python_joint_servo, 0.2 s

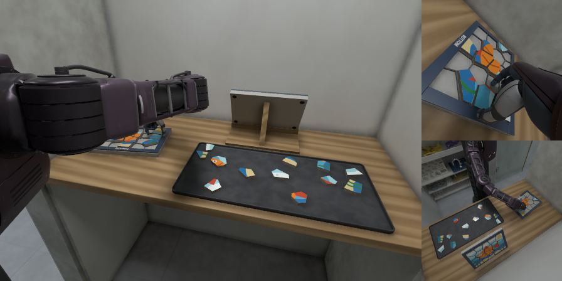R joints 77 33 -96 53 125 -53 -69, 602 -146 861, 1 1 -100, 30 95 1, 34, tips 12 8 105, 13 72 105, 6 37 62, -9 34 55, -18 33 48. Torso joints 668. Base. Camera -230 -351 1307, 87 -1 -50, -1 -100 0
arm.servo_j([1.346, 0.572, -1.672, 0.929, 2.178, -0.928, -1.196])
arm.gripper.move(0.034)
arm.move_thumb(0.012, 0.008, 0.105)
arm.move_index(0.013, 0.072, 0.105)
arm.move_middle(0.006, 0.037, 0.062)
arm.move_ring(-0.009, 0.034, 0.055)
arm.move_little(-0.018, 0.033, 0.048)
torso.move(0.668)
base.move(0.000, 0.000, 0.000)

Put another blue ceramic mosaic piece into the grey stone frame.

arm.servo_j([1.392, 0.657, -1.696, 1.062, 2.150, -0.888, -1.086])
arm.gripper.move(0.029)
arm.move_thumb(0.012, 0.012, 0.105)
arm.move_index(0.013, 0.067, 0.105)
arm.move_middle(0.006, 0.037, 0.061)
arm.move_little(-0.018, 0.033, 0.049)
